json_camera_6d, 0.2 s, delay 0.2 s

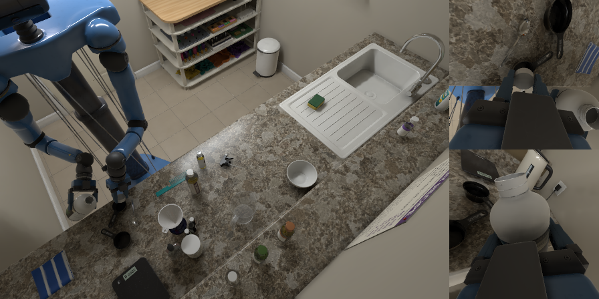R -653 265 1152, 10 96 -26, -71 -11 -69, 89. L -498 229 1198, -14 81 56, -69 33 -65, 41. Base. Camera 1215, -4 -52 -86
{"right": {"position": [-0.653, 0.265, 1.152], "rotation": [0.693, -0.258, -0.673, -0.714, -0.114, -0.691], "gripper": 0.089}, "left": {"position": [-0.498, 0.229, 1.198], "rotation": [0.712, 0.477, -0.516, -0.689, 0.329, -0.646], "gripper": 0.041}, "base": [0.000, 0.000, 0.000]}

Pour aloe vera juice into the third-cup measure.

{"right": {"position": [-0.601, 0.266, 1.155], "rotation": [0.754, -0.451, -0.478, -0.575, -0.102, -0.812], "gripper": 0.083}, "left": {"position": [-0.463, 0.229, 1.208], "rotation": [0.497, 0.398, -0.771, -0.859, 0.348, -0.375], "gripper": 0.035}, "base": [0.000, 0.000, 0.000]}
